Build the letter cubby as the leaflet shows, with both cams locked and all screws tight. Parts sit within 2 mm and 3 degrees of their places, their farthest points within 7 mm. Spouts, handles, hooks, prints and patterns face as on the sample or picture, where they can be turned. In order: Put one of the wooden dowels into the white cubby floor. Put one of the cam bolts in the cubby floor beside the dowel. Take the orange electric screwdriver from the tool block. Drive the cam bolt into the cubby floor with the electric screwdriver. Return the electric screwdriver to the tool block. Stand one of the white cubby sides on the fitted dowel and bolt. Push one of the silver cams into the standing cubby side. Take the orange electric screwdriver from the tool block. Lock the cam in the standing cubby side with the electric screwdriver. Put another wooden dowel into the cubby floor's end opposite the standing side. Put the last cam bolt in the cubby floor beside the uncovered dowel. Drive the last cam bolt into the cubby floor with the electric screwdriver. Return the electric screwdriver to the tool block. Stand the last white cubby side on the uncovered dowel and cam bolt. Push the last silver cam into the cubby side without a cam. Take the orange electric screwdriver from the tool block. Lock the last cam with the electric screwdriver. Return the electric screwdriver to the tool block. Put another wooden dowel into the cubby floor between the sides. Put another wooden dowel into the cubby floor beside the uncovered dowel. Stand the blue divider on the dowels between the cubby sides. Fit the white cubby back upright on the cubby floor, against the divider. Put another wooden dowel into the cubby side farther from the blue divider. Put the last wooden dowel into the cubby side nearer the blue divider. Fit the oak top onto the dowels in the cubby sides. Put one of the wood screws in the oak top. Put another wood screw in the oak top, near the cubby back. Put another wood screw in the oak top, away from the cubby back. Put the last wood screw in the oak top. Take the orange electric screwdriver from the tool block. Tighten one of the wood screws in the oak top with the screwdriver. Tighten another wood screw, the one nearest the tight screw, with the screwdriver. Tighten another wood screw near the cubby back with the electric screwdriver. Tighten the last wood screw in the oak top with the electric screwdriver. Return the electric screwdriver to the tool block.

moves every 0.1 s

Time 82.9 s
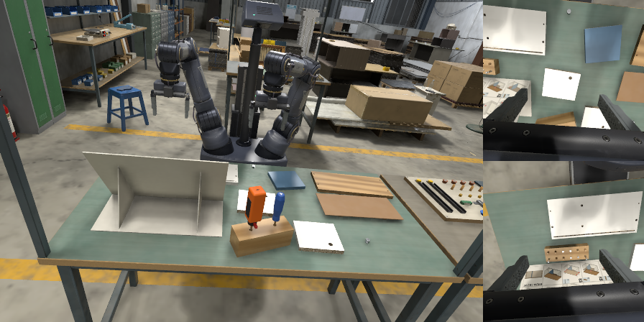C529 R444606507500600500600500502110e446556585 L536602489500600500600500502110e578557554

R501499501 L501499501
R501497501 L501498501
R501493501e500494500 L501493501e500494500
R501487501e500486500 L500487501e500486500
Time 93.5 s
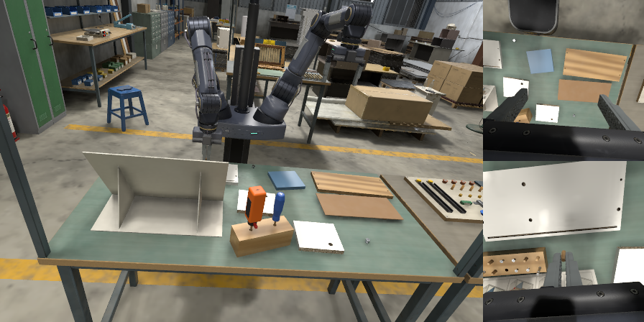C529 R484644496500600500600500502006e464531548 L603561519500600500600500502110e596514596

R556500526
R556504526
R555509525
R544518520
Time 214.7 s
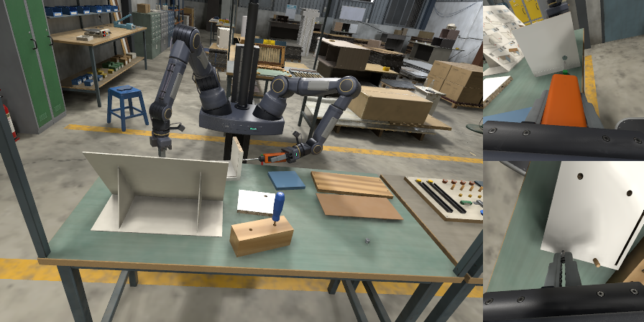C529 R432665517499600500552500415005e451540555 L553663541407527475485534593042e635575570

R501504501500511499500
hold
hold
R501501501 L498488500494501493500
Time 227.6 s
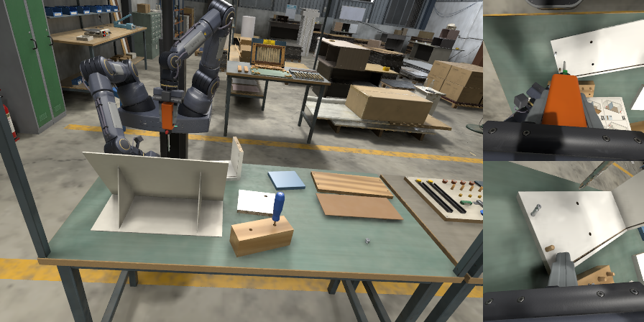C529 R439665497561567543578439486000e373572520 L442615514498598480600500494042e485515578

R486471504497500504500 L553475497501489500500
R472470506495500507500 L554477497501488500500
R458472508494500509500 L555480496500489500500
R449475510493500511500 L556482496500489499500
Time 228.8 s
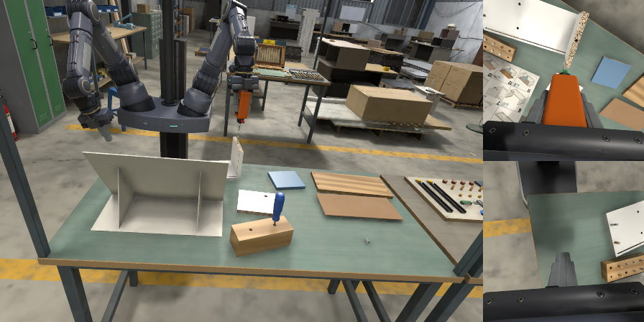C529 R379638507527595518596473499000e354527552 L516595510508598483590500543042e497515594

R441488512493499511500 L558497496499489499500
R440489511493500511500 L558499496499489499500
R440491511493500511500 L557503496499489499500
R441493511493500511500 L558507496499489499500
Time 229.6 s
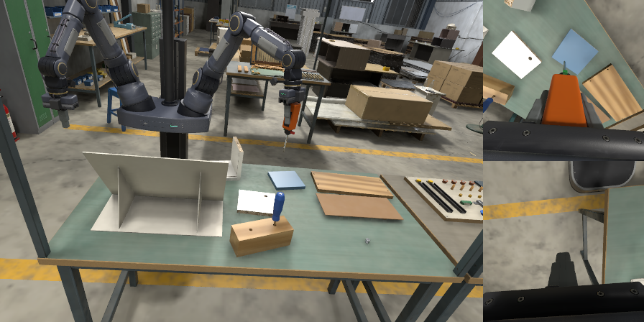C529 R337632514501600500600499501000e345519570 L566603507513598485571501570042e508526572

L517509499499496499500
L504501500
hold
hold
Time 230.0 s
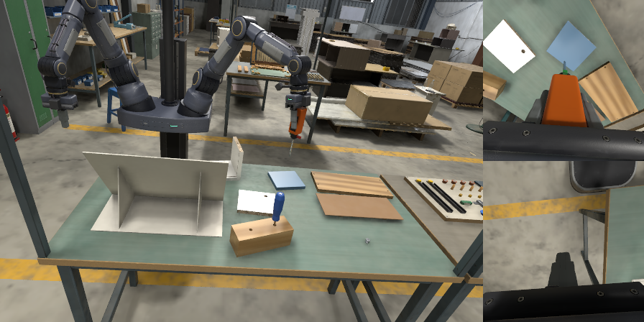C529 R337632514500600500600500502000e345519570 L569605507515598485570500572042e508527571

hold
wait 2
L498498501
hold
hold
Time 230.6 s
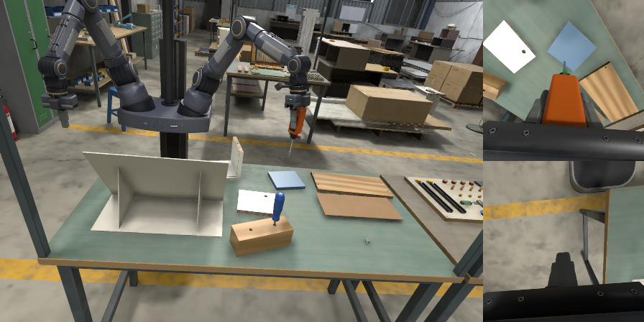C529 R337632514500600500600500502000e345519570 L569605507515598485570500572042e508527571

hold
B501502496
B506507485
B512514470
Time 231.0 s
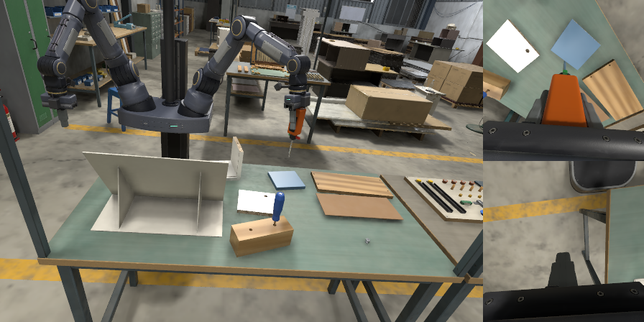C529 R335632516501600500600499498000e345519571 L567604501514598484572501569042e509527568

B518520455
B523524443
B527528435
B529530431
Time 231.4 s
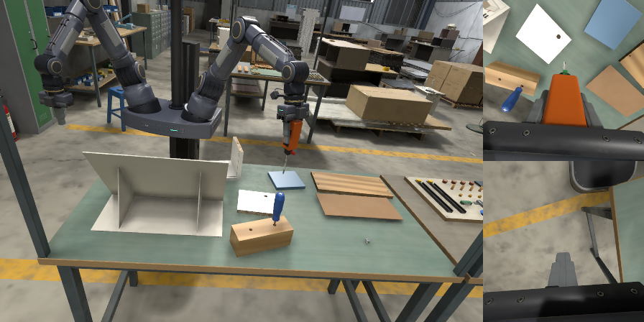C529 R329632520500600500598500481000e348519573 L555605465511598482583500556042e509527544

B528530431
R499499502 B526528435
B523525443
B519520454
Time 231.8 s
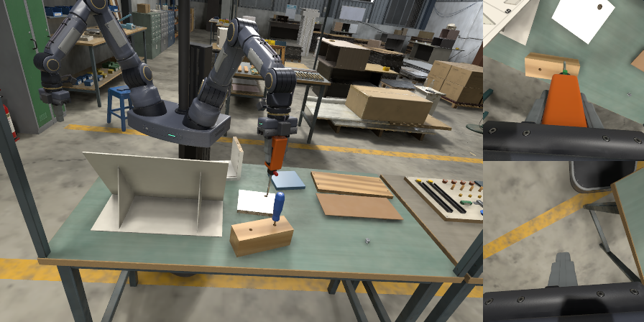C529 R324632527500600500593500463000e353519576 L536605431508598481592500539042e505527516

B512513468
B506506484
hold
hold
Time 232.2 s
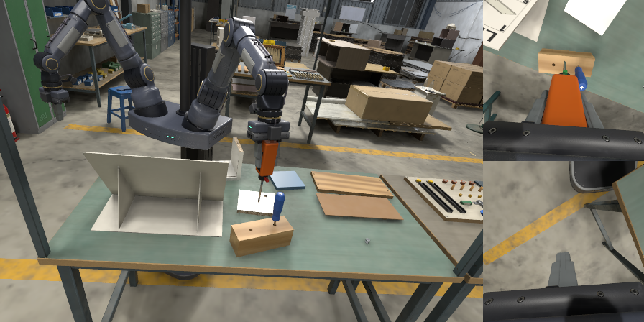C529 R323632530500600500591499459000e354518577 L530604424507598480594500535042e503526508

hold
hold
R500500500
hold
hold
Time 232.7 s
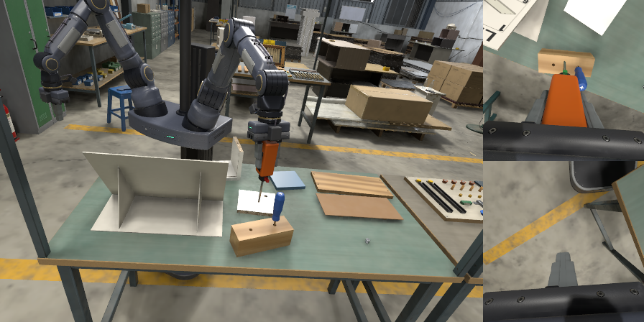C529 R323632529500600500591500459000e354519577 L530605424507598480594500535042e503527508

L496498492
L492500481
L489509475
L489518475500499500500
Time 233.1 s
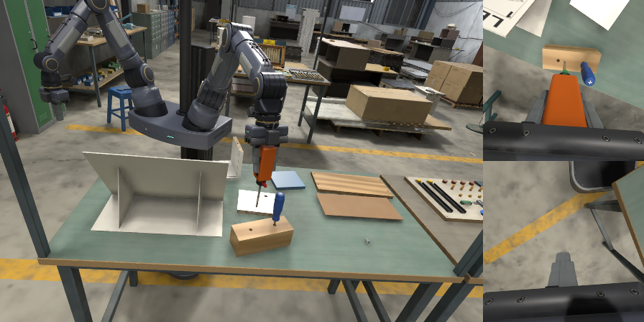C529 R323632529500600500591500459000e354519577 L527606417507598480594500535042e501531502

L492521482
L495518490
L498509497
hold
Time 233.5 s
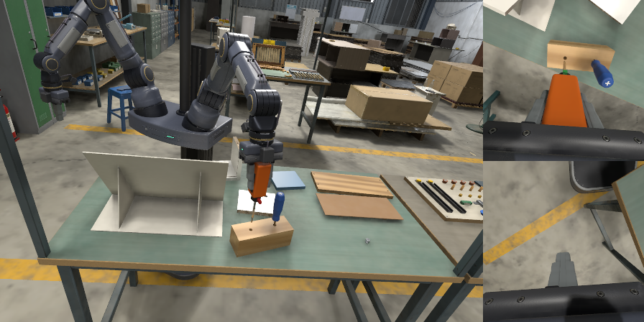C529 R323632529500600500591500459000e354518577 L525615411507598481593500536042e500537495

hold
hold
hold
L500505502
L500512502
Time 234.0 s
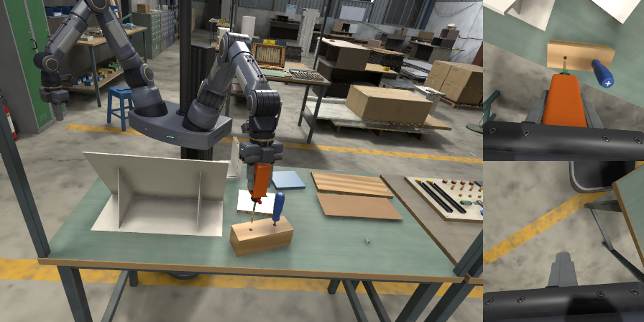C529 R323632529500600500591500459000e354518577 L525616411507598481593500536042e500537495

L500514502500500499500
L500511502
L500509501
L500508502
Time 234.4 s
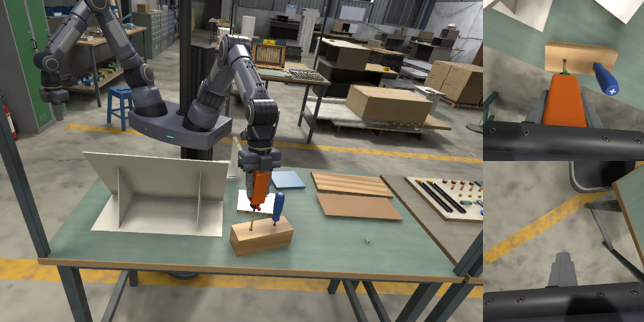C529 R323632529500600500591500459000e354519577 L525622411508598481593499536042e500538494

L500504502
hold
hold
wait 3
L500497501
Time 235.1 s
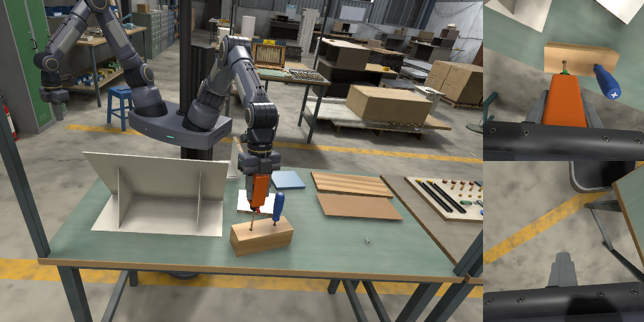C529 R323632529500600500591500459000e354519577 L525623411508598481593500536042e500539493

hold
hold
hold
L500511501
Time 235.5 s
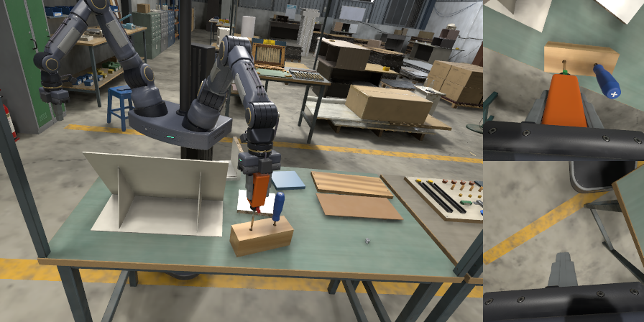C529 R323632529500600500591500459000e354519577 L525623411508598480593500536042e500539493

L500524502
L500528502
L500522502
L500516502
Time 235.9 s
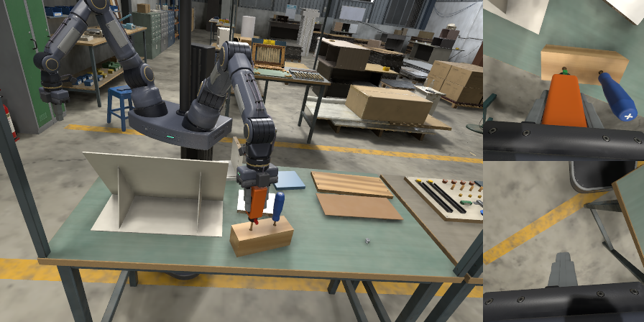C529 R323632529500600500591500459000e354519577 L525635411508598481593500536042e501542490

L500510502
L500504501
hold
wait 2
L500498502500500500522
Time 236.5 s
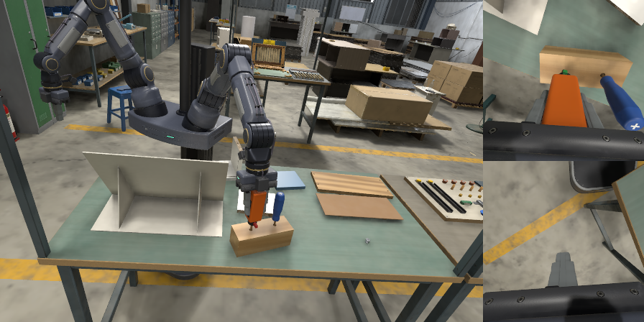C529 R323632529500600500591500459000e354518577 L525638411508598480593500536042e501544489

hold
hold
hold
hold
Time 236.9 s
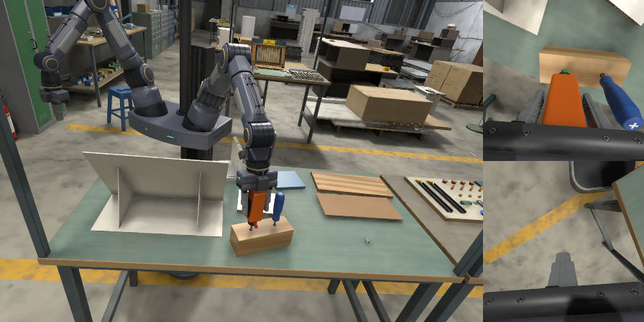C529 R323632529500600500591500459000e354518577 L526637411508598480593500536064e501544490

hold
L500492501
L500477501
L500464501
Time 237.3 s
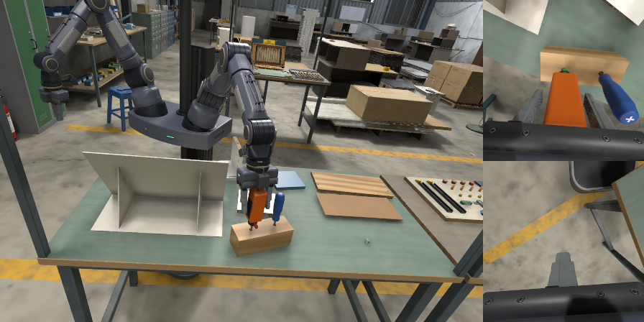C529 R323632529500600500591500459000e354519577 L526633411508598481593500536064e501542491

L499457501
L496457503501501500520
L490458505501503500500
L478463511502505499500
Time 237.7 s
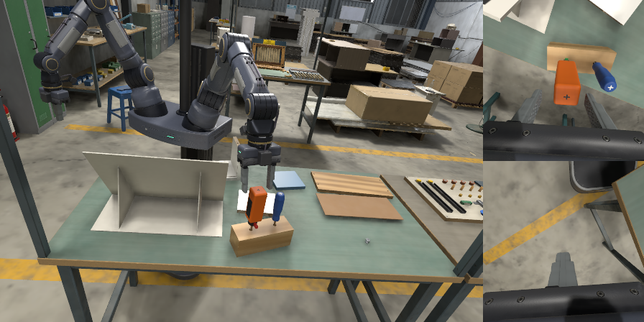C529 R323632529500600500591500459000e354519577 L523615412507598481594500534074e500536496

L462471519503507499500
L451480524503509500500
L448485525503509500500
L448488525503509499500
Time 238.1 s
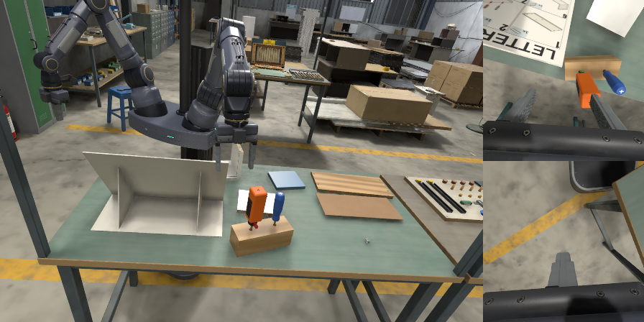C529 R323632529500600500591500459000e354519577 L504606420506599484597498522084e494527505

L446490526504509499500
L446491526504509500500
L446493526503510500500
L447495525503510500500
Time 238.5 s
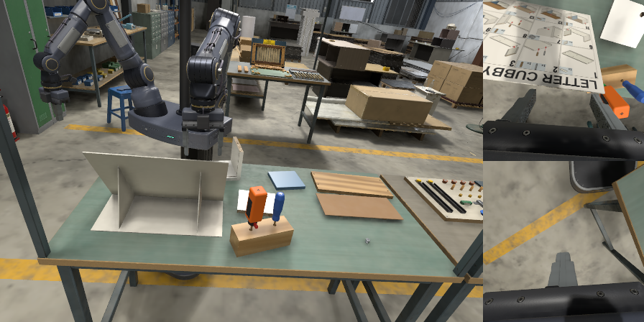C529 R323632529500600500591500459000e354519577 L481602430505599488600496508084e490521512

L446496526504510501500
L446498526504509501500
L446499526503509500500
L446500526503509500500
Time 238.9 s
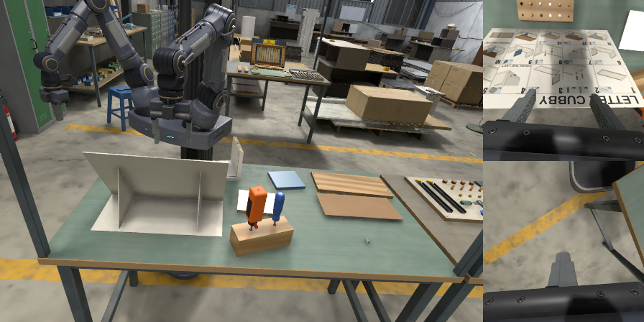C529 R323632529500600500591500459000e354519577 L456601441504600492600496494084e484519514

L448502526503509501500
L447504525503510501500
L447505525503510501500
L446507526503509501500
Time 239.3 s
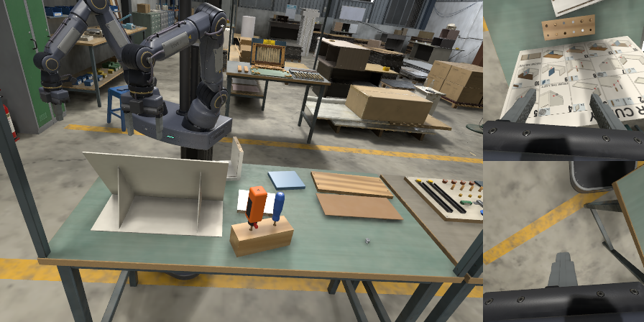C529 R323632529500600500591500459000e354519577 L433603451502600497598497479084e476520513

L447508525503509501500
L448510525502508501500
L449513525502506501500
L449515525501504501500
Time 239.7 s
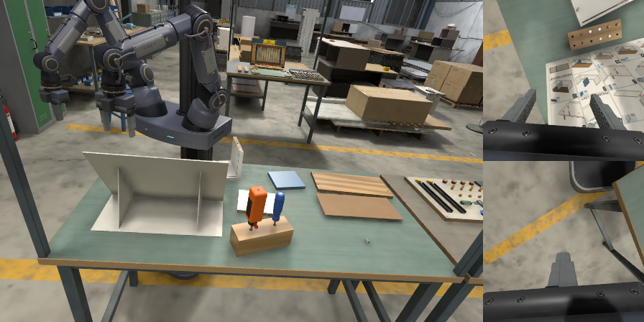C529 R323632529500600500591500459000e354519577 L410607461501600500595499468084e464523511

L449517524
L451520523
L452524523
L454527522
